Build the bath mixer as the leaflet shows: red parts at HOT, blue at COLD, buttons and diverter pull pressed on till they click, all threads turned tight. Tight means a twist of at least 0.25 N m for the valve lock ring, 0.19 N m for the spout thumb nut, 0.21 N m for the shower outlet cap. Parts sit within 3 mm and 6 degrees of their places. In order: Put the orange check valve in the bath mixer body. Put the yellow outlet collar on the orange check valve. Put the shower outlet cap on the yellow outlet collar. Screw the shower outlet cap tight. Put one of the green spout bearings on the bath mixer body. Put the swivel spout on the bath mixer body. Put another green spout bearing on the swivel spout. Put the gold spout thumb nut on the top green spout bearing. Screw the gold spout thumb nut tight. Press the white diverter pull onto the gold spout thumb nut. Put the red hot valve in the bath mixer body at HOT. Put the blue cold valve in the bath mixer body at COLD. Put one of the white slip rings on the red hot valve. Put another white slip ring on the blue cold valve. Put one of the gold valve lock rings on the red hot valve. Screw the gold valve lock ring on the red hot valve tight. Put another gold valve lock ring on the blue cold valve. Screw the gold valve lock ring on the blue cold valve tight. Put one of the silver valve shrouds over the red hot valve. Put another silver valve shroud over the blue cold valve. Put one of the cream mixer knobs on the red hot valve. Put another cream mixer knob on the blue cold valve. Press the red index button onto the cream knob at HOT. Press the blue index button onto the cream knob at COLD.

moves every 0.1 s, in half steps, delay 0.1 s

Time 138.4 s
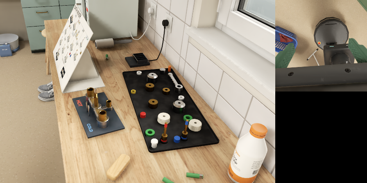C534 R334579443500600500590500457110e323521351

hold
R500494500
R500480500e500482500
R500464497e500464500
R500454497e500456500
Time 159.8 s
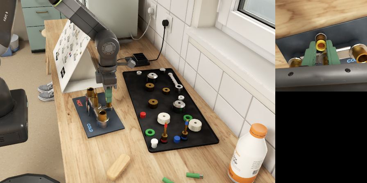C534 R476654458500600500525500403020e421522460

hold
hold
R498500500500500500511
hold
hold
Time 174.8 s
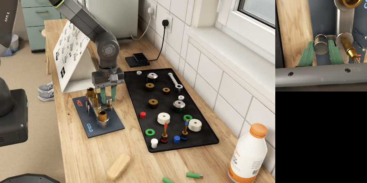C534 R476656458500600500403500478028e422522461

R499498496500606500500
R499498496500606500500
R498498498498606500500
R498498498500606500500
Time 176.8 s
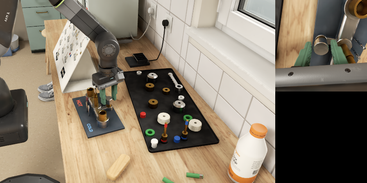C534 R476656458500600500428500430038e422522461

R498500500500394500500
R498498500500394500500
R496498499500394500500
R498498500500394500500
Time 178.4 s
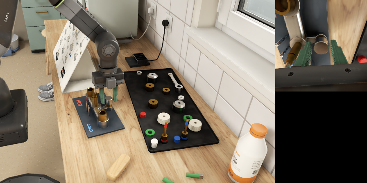C534 R476656458500600500592500539038e422522460

hold
hold
hold
hold
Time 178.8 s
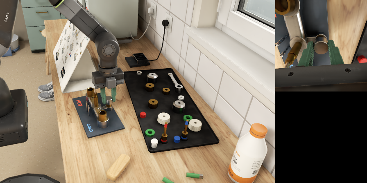C534 R476656458500600500592500539028e422522460

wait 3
R498500500500546500500
R498500500500590500500
R498500500500604500500
R498500500500604500500
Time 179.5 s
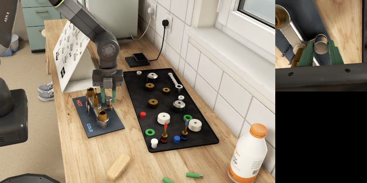C534 R476656458500600500599500487028e422522460

R498498500500606500500
R498498500500606500500
R500498500500606500500
R500498500500606500500
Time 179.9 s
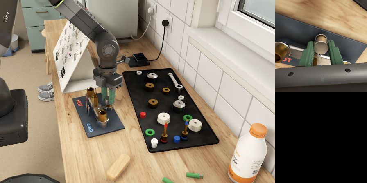C534 R476656458500600500568500427028e421522461

R500498500500606500500
R500498500500606500500
R500498498500606500500
R500498498500606500500
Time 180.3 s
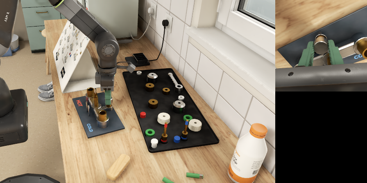C534 R476656458500600500495500400028e422522461

R500498498500606500500
R500498498500604500500
R500498498500604500500
R500498498500606500500
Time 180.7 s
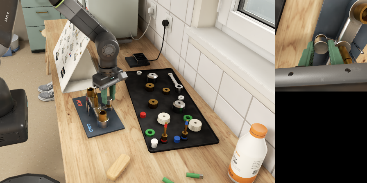C534 R476656458500600500425500434028e422522461

R499498496500606500500
R499498496498606500500
R499498496498606500500
R499498496500606500500
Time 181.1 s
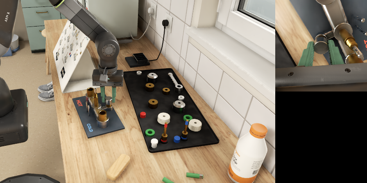C534 R476656458500600500402500517028e422522461

R499498496500606500500
R497498495500606500500
R496498497500606500500
R497498495500592502510
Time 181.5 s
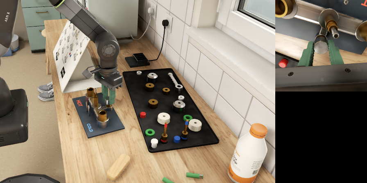C534 R477656458500600500436500577028e422522461

R497498495502552502500
R497498495502512500500
R497496495500464500500
R496496497498422500500
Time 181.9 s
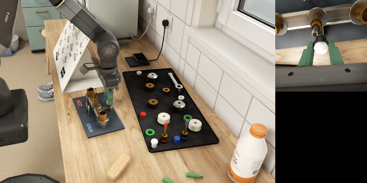C534 R476656458500600501454499589038e422522460

R498498500498402500500
R498500502500396500500
R498500500500394500500
R498498500500394500500
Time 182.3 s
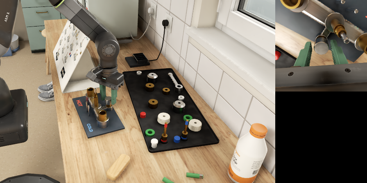C534 R476656458500600500409500542038e422522461

R498498500500394500500
R498498500500394500500
R498500500500394500500
R498500500500394500500
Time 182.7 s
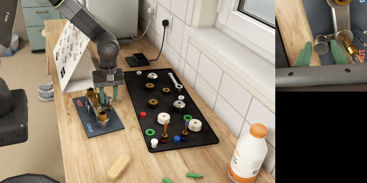C534 R476656458500600500407500464038e422522461

R498498500500394500500
R498498500500396500500
R498498500500396500500
R498500500500394500500
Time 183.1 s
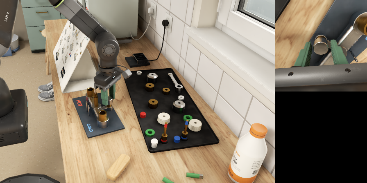C534 R476656458500600500470500405038e422522461

R498498500500394500500
R498498500500394500500
R498498500500394500500
R498500500500394500500
